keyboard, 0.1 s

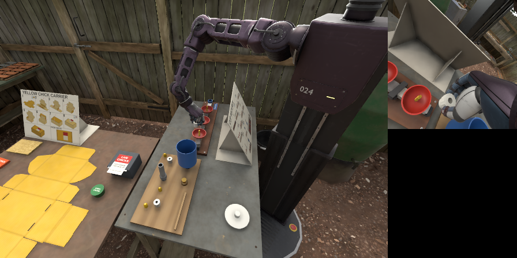R -3 557 705, -8 100 3, 95 9 -31, 20, tips 13 22 104, 20 55 106, 6 55 105, -9 36 47, -18 35 43. Base. Camera 758, -2 65 76, 100 3 0

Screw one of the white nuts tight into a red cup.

> d4 f13 w9 q3 x15
